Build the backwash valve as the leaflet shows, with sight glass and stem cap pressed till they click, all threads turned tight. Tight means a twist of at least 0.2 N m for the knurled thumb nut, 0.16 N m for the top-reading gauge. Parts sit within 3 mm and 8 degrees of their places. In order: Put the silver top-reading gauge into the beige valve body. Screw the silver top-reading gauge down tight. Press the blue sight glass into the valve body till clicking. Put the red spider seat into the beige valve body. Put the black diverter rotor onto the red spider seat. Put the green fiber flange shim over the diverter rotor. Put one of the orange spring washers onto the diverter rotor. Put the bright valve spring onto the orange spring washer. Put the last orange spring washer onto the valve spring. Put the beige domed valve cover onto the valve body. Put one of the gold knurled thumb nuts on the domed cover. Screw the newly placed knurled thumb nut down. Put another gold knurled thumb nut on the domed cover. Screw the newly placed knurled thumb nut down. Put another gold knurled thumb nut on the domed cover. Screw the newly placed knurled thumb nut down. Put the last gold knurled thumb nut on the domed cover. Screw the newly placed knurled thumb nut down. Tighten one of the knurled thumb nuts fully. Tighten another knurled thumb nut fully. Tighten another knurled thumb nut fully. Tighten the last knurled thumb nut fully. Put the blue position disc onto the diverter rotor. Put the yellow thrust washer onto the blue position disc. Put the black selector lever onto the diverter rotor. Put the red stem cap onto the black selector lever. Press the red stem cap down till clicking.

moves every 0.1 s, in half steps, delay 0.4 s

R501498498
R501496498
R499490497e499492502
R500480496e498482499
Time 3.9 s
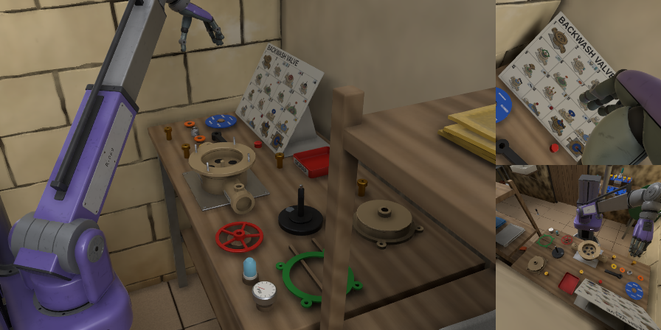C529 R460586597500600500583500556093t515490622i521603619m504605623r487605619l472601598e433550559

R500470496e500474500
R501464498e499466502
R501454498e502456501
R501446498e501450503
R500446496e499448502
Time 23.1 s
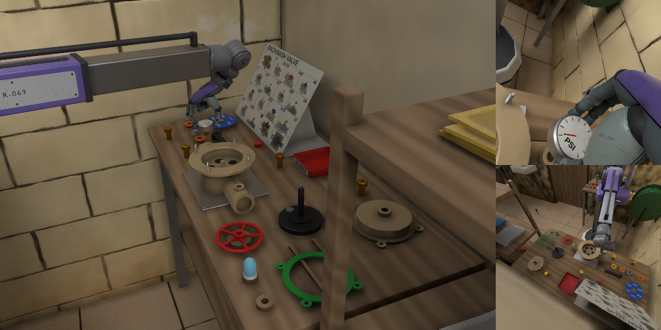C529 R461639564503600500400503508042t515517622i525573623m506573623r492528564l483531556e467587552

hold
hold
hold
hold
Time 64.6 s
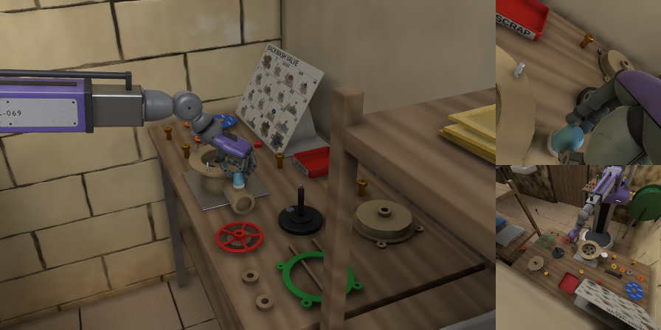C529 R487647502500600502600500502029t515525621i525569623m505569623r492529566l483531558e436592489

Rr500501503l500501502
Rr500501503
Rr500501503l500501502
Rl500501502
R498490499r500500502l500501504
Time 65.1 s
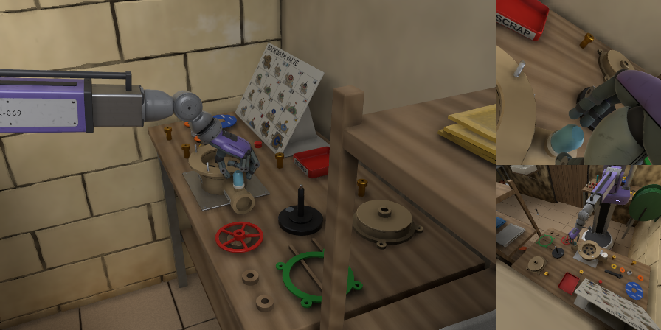C529 R487647502500600502600500502039t515521622i524574623m506575623r492531575l482532566e436592489

R499476497
R499472478
R501482441
R500502408498498499500
R499526392498496499500
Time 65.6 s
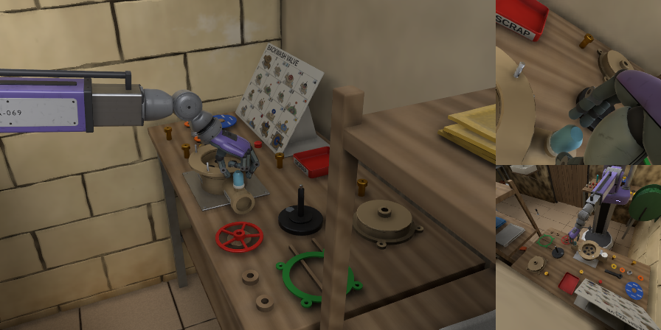C529 R487645502500600502600500502039t515521622i524574623m506575623r492531578l482533570e435591489

R500542390497496501500
R500546394
R501538415498498499500
R499526440498498499500
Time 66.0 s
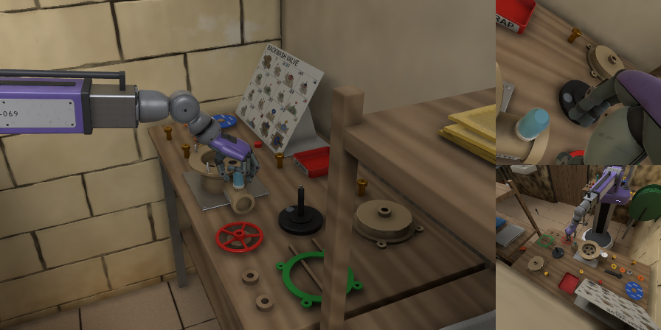C529 R487645486500600501600500504039t515521622i524574623m506575623r492531578l482533570e435591476

R500514467
hold
hold
hold
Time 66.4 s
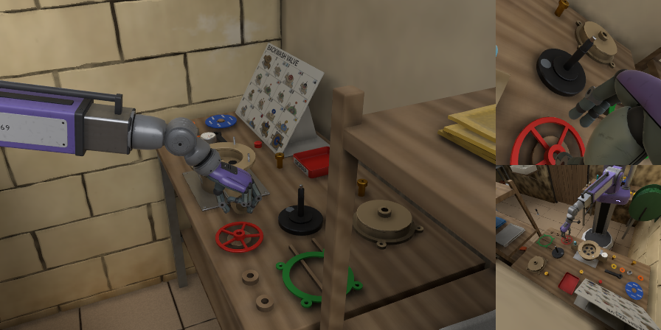C529 R487653468500600500600500506039t515521622i524574623m506575623r492531578l482533570e435597462

hold
hold
hold
R499500502
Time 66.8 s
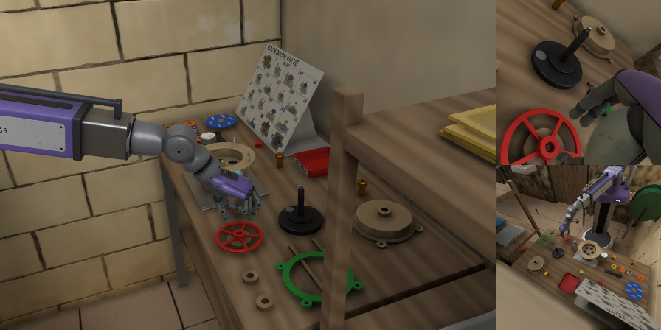C529 R487654467500600500600500505039t515521622i524574623m506575623r492531578l482533570e435598460

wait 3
R498510499
R498526499
R499546497
R501556498500502500500
R498552499
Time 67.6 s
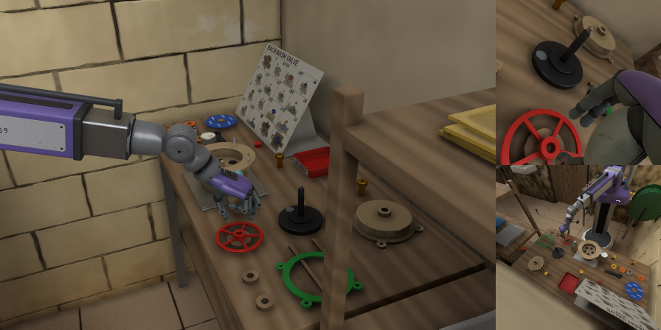C529 R487654467500600500600500505039t515521622i524574623m506575623r492531578l482533570e435599461

R498538499
R498518499
R500506500
hold
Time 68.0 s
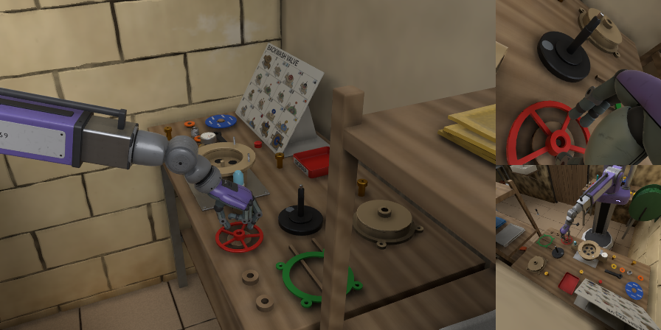C529 R487664467500600500600500505039t515521622i524574623m506575623r492531578l482533570e436607461

hold
hold
Rt500503500i500496500m500497500
Rt500505500i500495500m500496500
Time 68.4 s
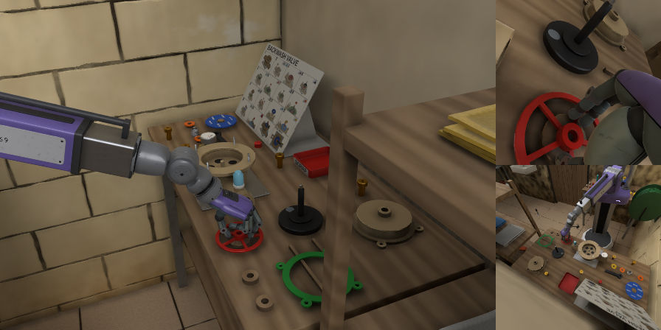C529 R487667467500600500600500505039t515521622i524574623m506575623r492531578l482533570e436609461

Ri500494500m500496500
Rt500504500i500494500m500496500
Rt500503500i500494500m500496500
Rt500503500i500494499m500496500
Rt500504500i500494499m500496500
Rt500499500i500499500m500496500
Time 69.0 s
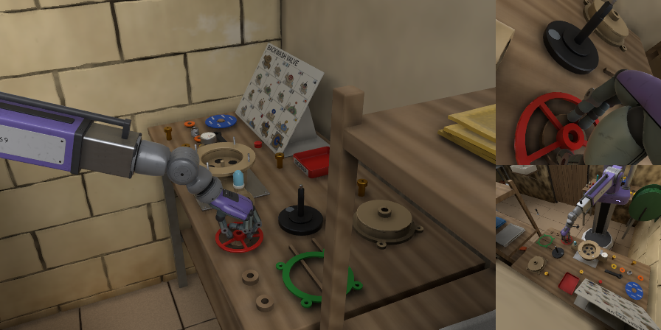C529 R487667467500600500600500505030t515525622i524569623m506571623r492531578l482533570e436609461

Ri500501500m500496500
Rm500496500
Rt501508498i499497499m500498499
Rt502519494i498491498m500494497r500499496l501499497
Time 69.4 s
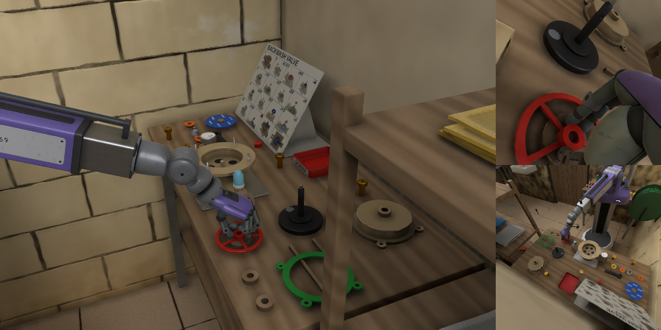C529 R487667467500600500600500505023t515527622i524563623m506566623r492531578l482533570e436609461

Rt501520494l502499496
Rt501519494i499490498m499491497r500499496
R498490499t501519493i499489497m499490496r500499496l502499496
R498476499r500499496l501499496
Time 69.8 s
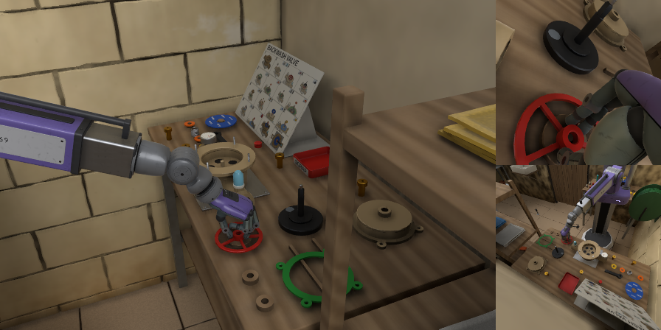C529 R487667467500600500600500505022t515527622i524563623m506564623r492531578l482533570e436609461

R499450502r500499496
R499420508r500499496l501499496
R495398522r500499496l501500496
R491388540
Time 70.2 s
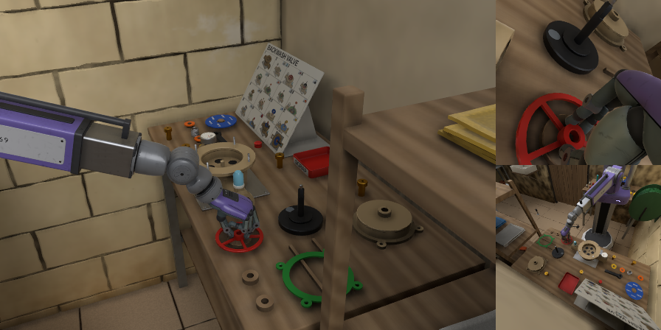C529 R487666467500600500600500505019t515529621i524562623m506564623r492530574l483531565e436608461

R489396563t503522492i498489497m500488495r500499496l500500498
R484414587t503524490i497487496m500487494r500499496l500500498
R480438607t503527489i497486496m500486494r500500496
R477462617l500501499
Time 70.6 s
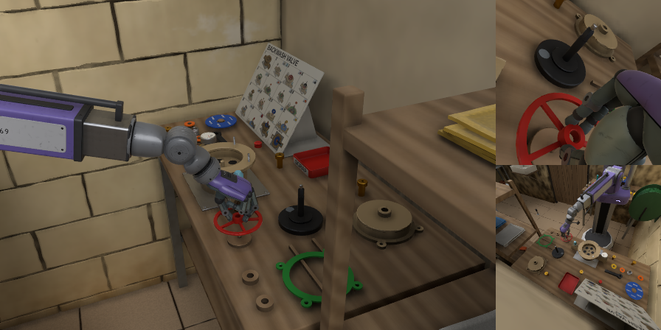C529 R486650470500600500600500505019t515529621i524562623m506564623r492529569l484530560e434592464

R477480623
R477494623r500501498
R476504625
R477512623
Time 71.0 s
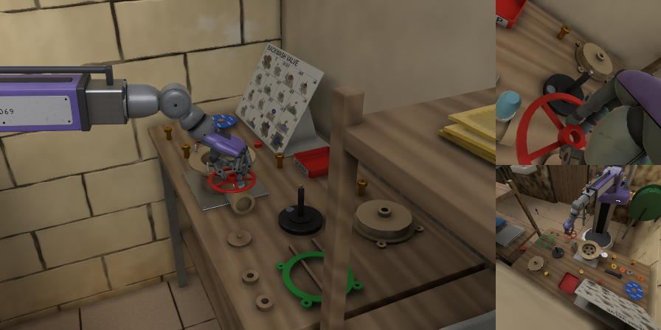C529 R483634488500600499600500504019t515529621i523562623m506564622r492528566l483530557e431581481

R478522615500498500500
R482536602
R486544575
R491542540
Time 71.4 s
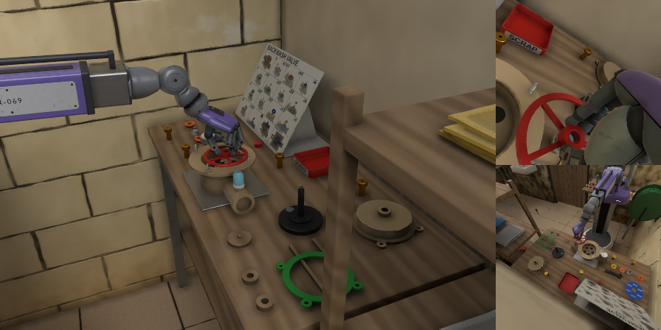C529 R479633514500600499600500504019t515529621i523562623m506564622r492529564l483531556e427582502

R496528514
Rt502519493i499490497m500490496r499500498
hold
R499498497
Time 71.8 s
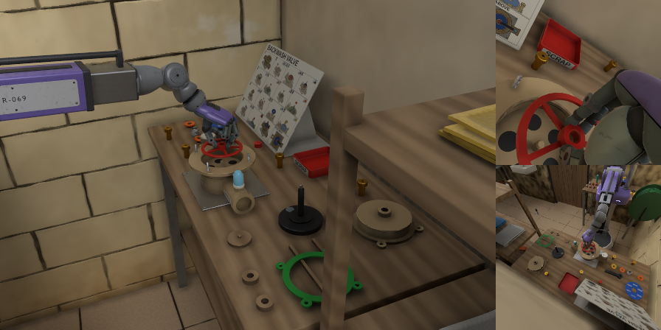C529 R475641533500600499600500505019t515530621i523562623m506564622r492529564l483531556e426588516

hold
hold
hold
hold
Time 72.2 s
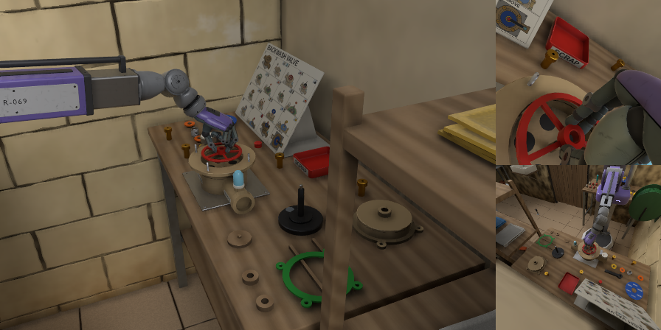C529 R475644534500600499600500505019t515529622i524562623m507564622r492529564l483531556e426590516

R502496496
hold
R499498497
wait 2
R499508497501498498500
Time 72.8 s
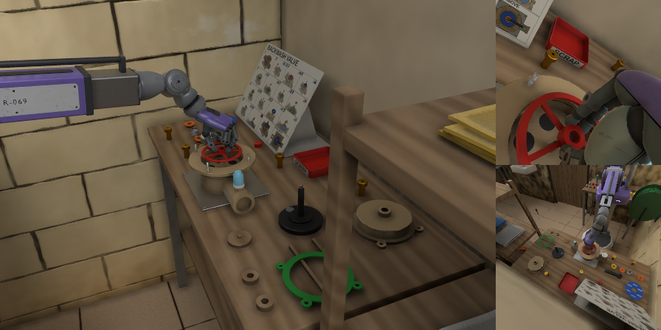C529 R475644533500600499600500505019t515529621i524562622m507564623r492529564l483531556e426590516

R498518499499496497500
R498522499
R498522499
R499526497
R499532497
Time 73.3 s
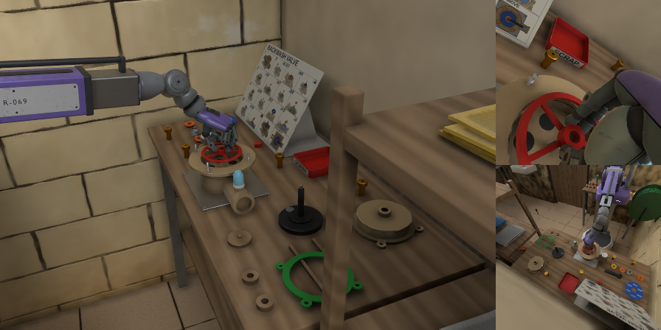C529 R475645533501600499600499506019t515529621i524562622m507564623r492529564l483531556e426592515

R499532497
R499528497
R499514497
hold
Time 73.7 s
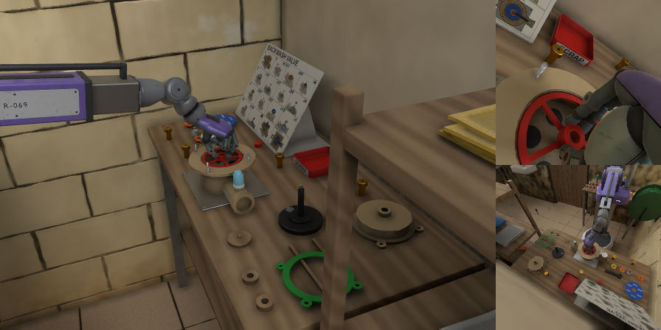C529 R475650533501600499600499507019t515529621i524562622m507564623r492529564l483531556e426596516

Rt503520493m499488495
hold
hold
Rt501510497i499495499m500494498r500500499
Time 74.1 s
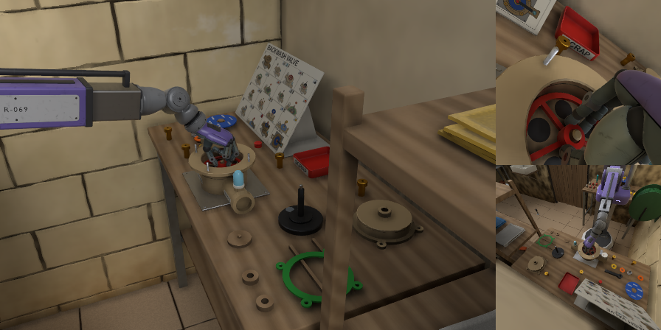C529 R475655533501600499600499507019t515529621i525562622m507564623r492529564l483531556e426600516

Rt499500500i500499500m501500500r500500501l500500501
Ri500501500m500501500r499500500l499500500
R500500500t500499500m500501500r500500499l501500500
Ri500501500m500501500r500500499l501500500
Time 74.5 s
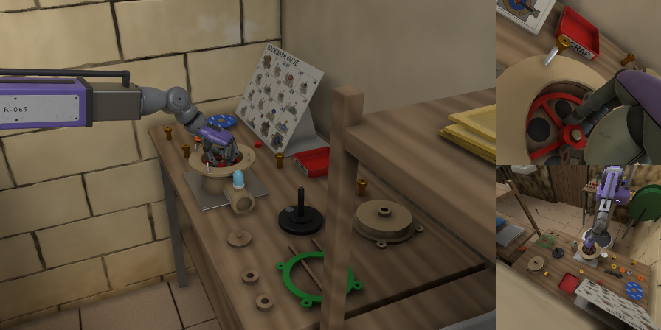C529 R475655533501600499600499507020t515529622i525563623m507565623r492529564l483531556e426599515

Rt500499500i500501500m500501500l501500500
Rt500495500i500505500m500505500r500500501l500500501
Rt500493500i499508500m500508500r500501507l500499505
Rt500495500m500509500r500501506l500500509
Rt500498500m500505500l500501510
